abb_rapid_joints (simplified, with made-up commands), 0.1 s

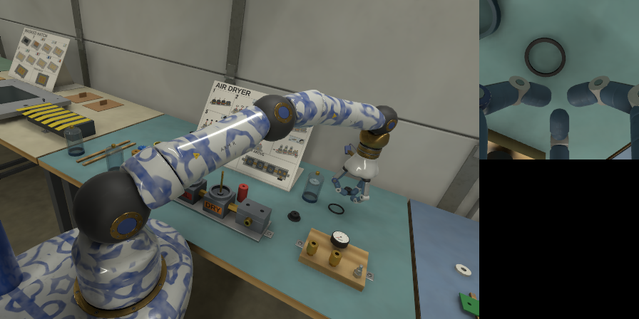R joints 20 66 -39 38 36 82 40, 609 -338 64, 2 0 -100, 11 -99 1, 17, tips 0 -17 133, 15 8 133, -14 9 133. Torso joints 507. Base. Camera -152 -301 510, 80 36 -48, 47 -87 13
MoveAbsJ [19.9,66.3,-39.2,38.4,36.4,81.8,40.4], v10, fine, tool0;
g_MoveTo 17.3;
Set_thumb [0.0,-16.6,132.6];
Set_index [14.5,8.4,132.6];
Set_middle [-14.2,8.7,132.8];
Set_torso [507.0];
Set_base [0.0,0.0,0.0];

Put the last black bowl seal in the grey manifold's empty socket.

MoveAbsJ [20.6,68.0,-39.6,35.2,36.7,84.0,46.4], v150, fine, tool0;
g_MoveTo 17.7;
Set_thumb [0.0,-16.5,132.6];
Set_index [14.4,8.7,132.5];
Set_middle [-14.9,8.7,132.9];
Set_base [0.0,-0.2,0.0];
